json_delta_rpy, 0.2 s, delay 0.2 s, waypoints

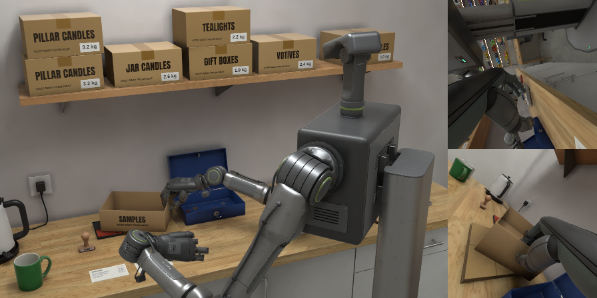R 836 -189 85, 44 10 -89, 81 38 45, 1, tips 18 44 147, 27 63 149, 8 64 149, -12 47 77, -25 47 69. L 521 139 135, 33 -81 -48, 93 38 0, 61, tips 18 -16 148, 28 -95 149, 7 -96 149, -11 -48 78, -26 -46 71. Camera -350 1379 1029, 48 -81 -34, -86 -50 -1

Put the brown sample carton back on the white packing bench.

{"right": {"position": {"x": 0.6, "y": -0.5, "z": 8.1}, "rotation": {"roll": 0.1, "pitch": -0.2, "yaw": 0.0}, "thumb": {"thumb_x": 2.6, "thumb_y": 19.7, "thumb_z": -6.7}, "index": {"index_x": -1.3, "index_y": -7.8, "index_z": -3.1}, "middle": {"middle_x": -1.2, "middle_y": -8.9, "middle_z": -4.9}, "ring": {"ring_x": 0.0, "ring_y": 0.0, "ring_z": -5.4}, "little": {"little_x": 0.8, "little_y": 1.0, "little_z": -4.5}}, "left": {"position": {"x": 0.6, "y": 0.1, "z": -0.1}, "rotation": {"roll": 0.2, "pitch": -0.3, "yaw": -0.5}, "grip": 0.53, "thumb": {"thumb_x": 0.1, "thumb_y": 0.0, "thumb_z": 0.0}, "index": {"index_x": 0.0, "index_y": 0.1, "index_z": 0.0}, "middle": {"middle_x": 0.4, "middle_y": 0.5, "middle_z": 0.0}, "ring": {"ring_x": -0.1, "ring_y": 0.0, "ring_z": 0.1}, "little": {"little_x": 0.4, "little_y": -0.5, "little_z": -0.1}}}
